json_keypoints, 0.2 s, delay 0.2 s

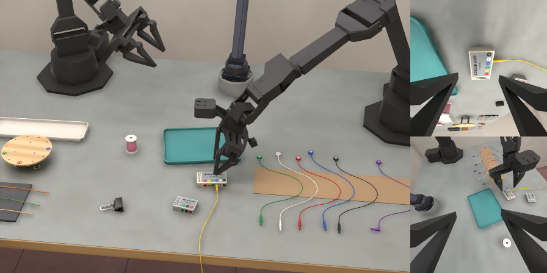R 281 -144 239, -4 68 -73, 100 -2 -7, 66. L 414 38 54, 16 -41 -90, 97 23 7, 60. Camera 1563 288 1005, -78 -19 -60, -24 97 1
{"right": {"points": [285.2, -225.6, 327.0, 237.8, -143.6, 241.8, 323.7, -145.0, 236.2]}, "left": {"points": [394.6, 86.9, 161.5, 452.9, 47.1, 56.6, 375.2, 29.0, 50.8]}}

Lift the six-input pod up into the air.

{"right": {"points": [285.3, -225.6, 326.9, 237.9, -143.6, 241.6, 323.7, -145.0, 236.0]}, "left": {"points": [410.4, 76.6, 134.4, 465.3, 38.4, 27.0, 388.3, 17.0, 25.0]}}
